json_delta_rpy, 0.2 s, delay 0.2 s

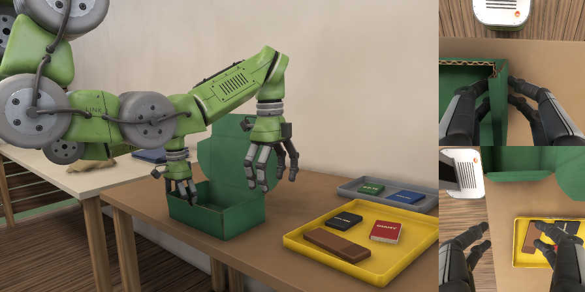R 487 -246 168, 0 0 -100, 100 2 0, 78, tips 18 -47 147, 18 47 147, -18 48 146, -18 -47 147. L 470 116 20, 0 -3 -100, -2 100 -3, 3, tips 18 -3 143, 18 -21 144, -18 -21 144, -18 -3 143. Base. Camera -91 -746 406, 64 75 -20, 75 -66 -7

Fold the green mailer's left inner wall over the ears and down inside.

{"right": {"position": {"x": 2.0, "y": -0.5, "z": -1.2}}, "left": {"position": {"x": 1.8, "y": -0.3, "z": -1.0}, "grip": 0.00}, "base": {"forward": -0.4, "left": 0.3, "turn_left": 0.0}}
